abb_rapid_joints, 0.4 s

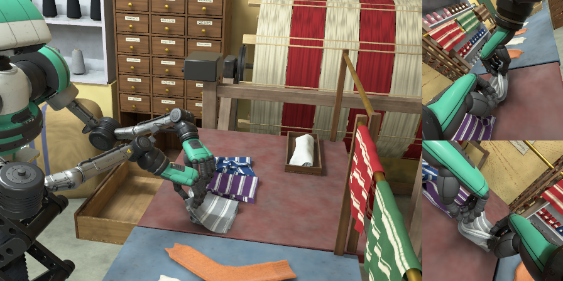R joints 78 29 -81 96 27 -63 65, 613 -7 857, 23 5 -97, 95 19 23, 1, tips 17 42 122, 21 59 124, 5 58 124, -12 56 122, -28 58 109. L joints 42 17 -17 90 54 -73 -31, 603 85 859, 12 -21 -97, -60 76 -24, 0, tips 15 -43 122, 21 -57 125, 4 -55 124, -13 -53 122, -28 -55 109. Torso joints 210. Base. Camera 845 -1105 1513, -15 91 -39, 98 18 3
T_ROB_R: MoveAbsJ [77.9,29.2,-80.8,96.2,26.8,-63.1,65.4], vmax, fine, tool0;
T_ROB_R: g_MoveTo 1.2;
T_ROB_R: Set_thumb [16.6,42.0,121.7];
T_ROB_R: Set_index [20.9,58.5,124.3];
T_ROB_R: Set_middle [4.6,57.8,124.3];
T_ROB_R: Set_ring [-12.3,55.8,121.9];
T_ROB_R: Set_little [-28.0,57.9,109.0];
T_ROB_L: MoveAbsJ [42.0,16.8,-17.0,89.9,54.0,-73.2,-30.8], vmax, fine, tool0;
T_ROB_L: g_MoveTo 0.0;
T_ROB_L: Set_thumb [15.5,-43.2,122.0];
T_ROB_L: Set_index [20.9,-57.2,125.1];
T_ROB_L: Set_middle [3.8,-55.0,123.8];
T_ROB_L: Set_ring [-12.6,-53.0,121.9];
T_ROB_L: Set_little [-28.0,-54.7,109.2];
Set_torso [209.8];
Set_base [0.0,0.0,0.0];

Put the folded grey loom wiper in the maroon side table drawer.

T_ROB_R: MoveAbsJ [78.2,29.5,-80.3,96.6,28.3,-63.4,64.6], vmax, fine, tool0;
T_ROB_R: g_MoveTo 0.0;
T_ROB_R: Set_thumb [16.6,48.0,119.7];
T_ROB_R: Set_index [20.9,52.5,123.3];
T_ROB_R: Set_middle [4.6,56.5,123.8];
T_ROB_R: Set_ring [-12.3,55.7,121.9];
T_ROB_R: Set_little [-28.0,57.4,109.0];
T_ROB_L: MoveAbsJ [42.4,17.0,-17.0,90.0,54.3,-74.1,-30.3], vmax, fine, tool0;
T_ROB_L: Set_thumb [16.0,-49.7,119.9];
T_ROB_L: Set_index [20.1,-51.2,122.9];
T_ROB_L: Set_middle [3.9,-55.1,123.9];
T_ROB_L: Set_ring [-12.6,-52.9,121.9];
T_ROB_L: Set_little [-27.9,-55.1,109.2];
Set_base [-0.2,-0.2,0.0];
